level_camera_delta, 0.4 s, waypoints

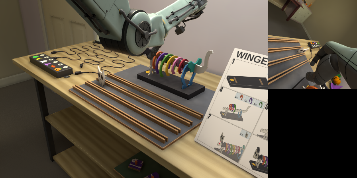R 38 311 929, -12 95 29, -94 -20 27, 12, tips 20 34 149, 21 78 150, 8 52 89, -13 49 80. Base. Camera 464, 0 44 90, 100 1 0

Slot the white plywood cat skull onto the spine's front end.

R380530518528452503499t500500500i500500500m500500500r500500501 B500500500
